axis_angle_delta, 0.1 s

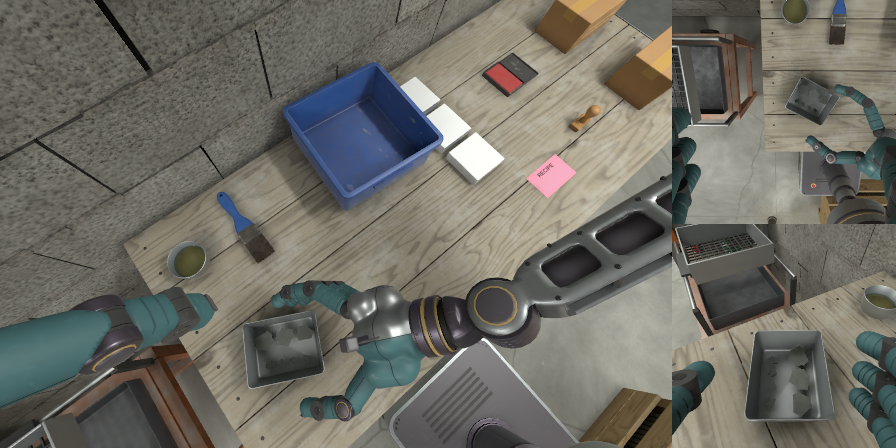R 708 273 142, 37 72 -59, 89 -46 0, 162, tips 0 -97 232, 37 94 235, 0 94 235, -37 94 235. L 791 419 486, 0 0 -100, 0 -100 0, 202, tips 0 120 232, 37 -117 234, 0 -117 234, -37 -117 234. Camera 703 214 766, 24 -21 -95, -62 -78 2

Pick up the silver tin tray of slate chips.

right position: 0.1 0.1 -0.4; gripper: 16.1; thumb: 0.0 0.3 0.0; index: 0.0 -0.2 0.0; middle: 0.0 -0.2 0.0; ring: 0.0 -0.2 0.0
left position: 0.0 0.0 0.0; rotation: 0.72 -0.70 0.02 0.1
